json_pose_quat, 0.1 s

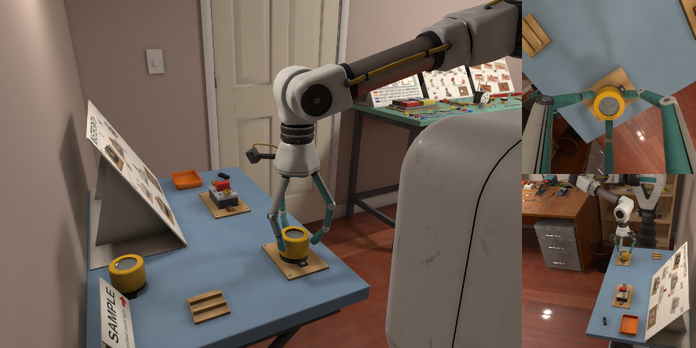R 525 -28 48, 0 0 -100, 56 -83 0, 63, tips 0 -38 199, 32 19 199, -32 19 199. Base. Camera -35 200 427, 89 -26 -37, -28 -96 -1
{"arm": {"position": [0.525, -0.028, 0.048], "rotation": [0.000, -0.956, -0.294, 0.001], "gripper": 0.063, "thumb": [0.000, -0.038, 0.199], "index": [0.032, 0.019, 0.199], "middle": [-0.032, 0.019, 0.199]}, "base": [0.000, 0.000, 0.000]}

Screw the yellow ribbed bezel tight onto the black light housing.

{"arm": {"position": [0.524, -0.029, 0.049], "rotation": [0.001, -0.823, -0.568, 0.001], "gripper": 0.064, "thumb": [0.000, -0.039, 0.199], "index": [0.033, 0.019, 0.199]}}
